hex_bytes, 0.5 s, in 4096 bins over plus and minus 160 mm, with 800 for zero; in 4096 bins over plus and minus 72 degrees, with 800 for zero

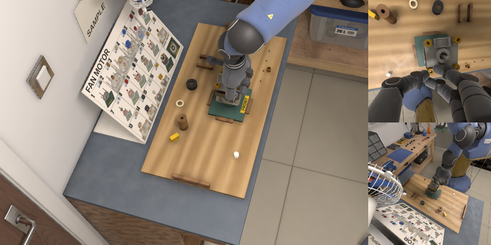R 53 1169 770, 7 99 12, 46 -14 87, 0, tips 0 -12 175, 15 16 178, -15 0 173. Base. Camera 1330, -9 87 49, 100 10 0

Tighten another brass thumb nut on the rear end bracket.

8227DC810806791B40FFF8008008008007F37FD800800800800800800
